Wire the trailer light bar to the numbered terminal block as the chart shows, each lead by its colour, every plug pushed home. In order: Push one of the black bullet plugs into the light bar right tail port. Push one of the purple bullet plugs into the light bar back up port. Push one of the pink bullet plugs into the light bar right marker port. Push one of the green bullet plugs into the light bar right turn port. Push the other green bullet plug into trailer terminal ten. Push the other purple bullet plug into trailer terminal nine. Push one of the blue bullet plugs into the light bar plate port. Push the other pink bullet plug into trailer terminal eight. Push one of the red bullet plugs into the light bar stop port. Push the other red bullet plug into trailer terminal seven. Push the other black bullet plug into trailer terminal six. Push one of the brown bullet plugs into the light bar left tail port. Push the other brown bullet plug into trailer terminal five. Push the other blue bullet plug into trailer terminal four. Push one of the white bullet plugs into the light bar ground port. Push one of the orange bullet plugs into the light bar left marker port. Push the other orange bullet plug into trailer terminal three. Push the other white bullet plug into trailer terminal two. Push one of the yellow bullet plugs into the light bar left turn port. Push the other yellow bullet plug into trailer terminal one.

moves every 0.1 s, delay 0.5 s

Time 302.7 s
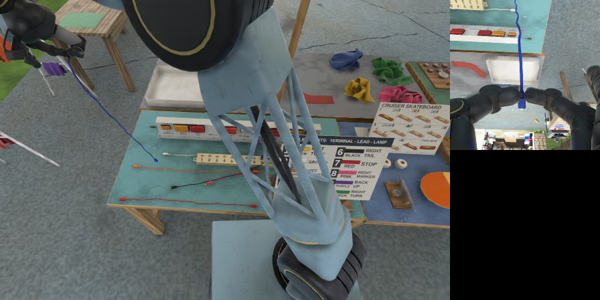C557 R393591385502591542400500505004t500482658i530594677m500509661r470593677e497523308 E498557

R553544507484492513500t500509495i500500499m500486491e533483496
R551544508486494516500t500510494m500485490e531484494
R548543508489497518500m500484489e527487495
R547542508494500518500e526490498
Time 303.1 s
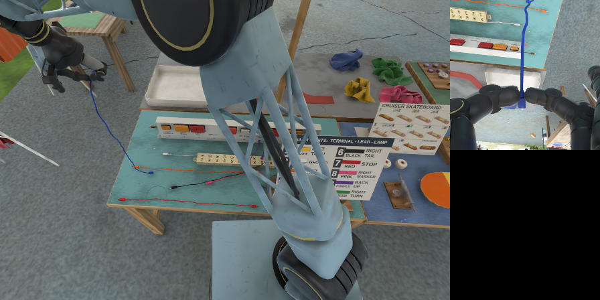C557 R400613386503595531400503499004t500482658i530595677m500509661r470595677e499524312 E498557

R547541507498503516500e523492498
R546543507502504514500e517494499
R546545507506506510500e515496501
R548547507510508506500e514498505
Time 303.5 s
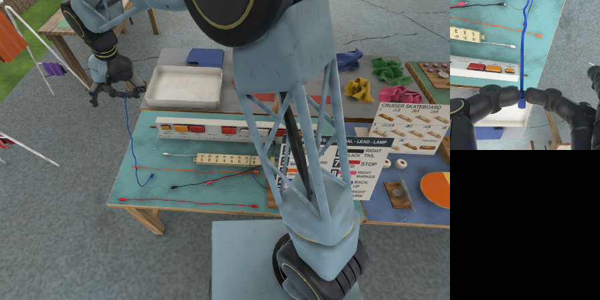C557 R418632388484598512402485490004t500482658i530594676m500509661r470595677e510519312 E498557

R550549506512509501500e509501508
R550549506513509496500e500504510
R544546506511508491500e488507509
R538540506509506489500
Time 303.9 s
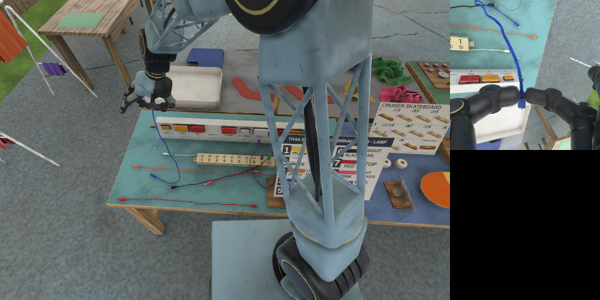C557 R436649391464593511407464493004t500482658i530595676m500509661r470595677e518515311 E498557

R537539507507506488500
R541543508505506487500
R543546509503506488500
R540541510502504492500e478522521
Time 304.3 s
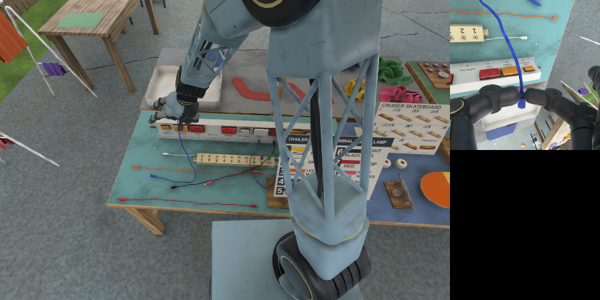C557 R455668394466589529406465499004t500482658i530595676m500509661r470595677e522516314 E498557

R536536509e497519529
R536534508i500499501m500485490e507519534
R539540509t500508496m500488493e513524542
R543547511t500506497i500497501m500491495r500497501e519530549
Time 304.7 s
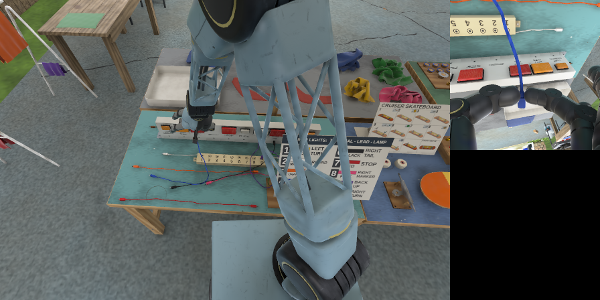C557 R472685398483591539402480504004t500482658i530595676m500509661r470595677e511521318 E498557

R546551514i500498501r500498500e523536554
R547553515t500507496i500500501m500490494r500499500
R545554515i500502500m500488493r500502499
R543555516500500500500t500509495m500487492
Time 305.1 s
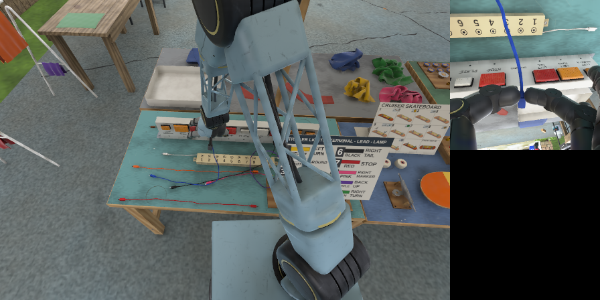C557 R487700401489591540401485506004t500482658i530595676m500509661r470595677e507529329 E498557

R542555518i500501499m500485491
R541556519t500510494m500484490
R537556520i500500499
R531553522
